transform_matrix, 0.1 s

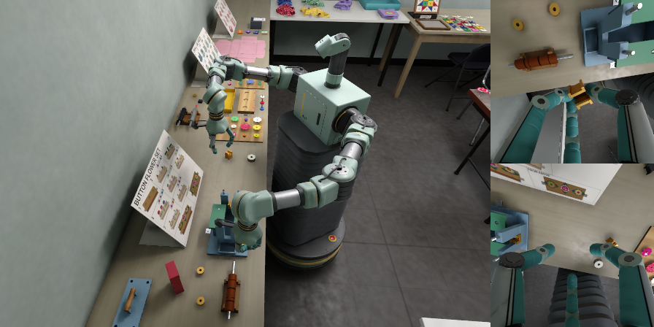R 521 -75 235, 0 1 -100, -71 -70 -1, 62, tips 0 -39 147, 34 19 146, -34 19 146. L 613 388 191, -1 -7 -100, -14 -99 7, 12, tips 0 30 146, 5 -4 145, -5 -4 145. Base. Camera 830 827 1056, -31 -64 -70, -90 43 0
right matrix: 0.701 -0.713 0.003 0.521 -0.713 -0.701 0.006 -0.075 -0.002 -0.006 -1.000 0.235; gripper: 0.062; thumb: 0.000 -0.039 0.147; index: 0.034 0.019 0.146; middle: -0.034 0.019 0.146
left matrix: 0.990 -0.140 -0.011 0.613 -0.140 -0.988 -0.069 0.388 -0.001 0.070 -0.998 0.191; gripper: 0.012; thumb: 0.000 0.030 0.146; index: 0.005 -0.004 0.145; middle: -0.005 -0.004 0.145
base: 0.000 0.000 0.000

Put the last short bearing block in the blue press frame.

right index: 0.034 0.020 0.146; middle: -0.035 0.020 0.146
left matrix: 0.942 -0.333 -0.044 0.626 -0.336 -0.934 -0.122 0.325 -0.001 0.130 -0.992 0.190; gripper: 0.027; thumb: 0.000 0.000 0.131; index: -0.028 0.016 0.112; middle: 0.028 0.016 0.113
